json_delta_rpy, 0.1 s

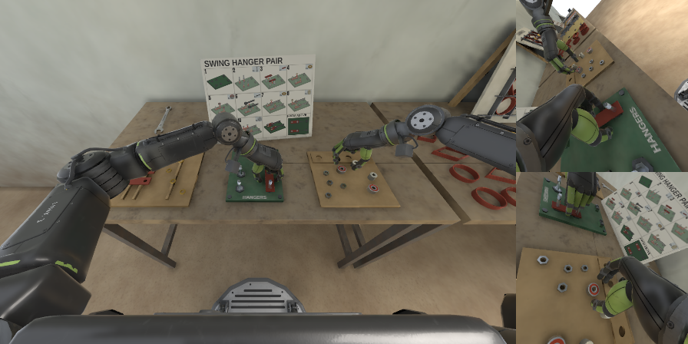R 491 -296 41, 1 -1 -100, 58 81 0, 40, tips 15 19 125, 24 74 126, 6 74 125, -10 41 66, -21 39 59. L 441 -36 18, 3 -3 -100, -1 100 -3, 24, tips 15 -19 124, 15 -73 125, 6 -43 71, -10 -40 63, -22 -39 55. Base. Head 0 50. Camera 100 -2 463, 64 0 -77, 0 -100 0

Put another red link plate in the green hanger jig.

{"left": {"position": {"x": 0.0, "y": 0.1, "z": 12.9}, "grip": 0.22, "thumb": {"thumb_x": 0.0, "thumb_y": -1.3, "thumb_z": -0.3}, "ring": {"ring_x": 0.1, "ring_y": 0.1, "ring_z": 1.2}}}
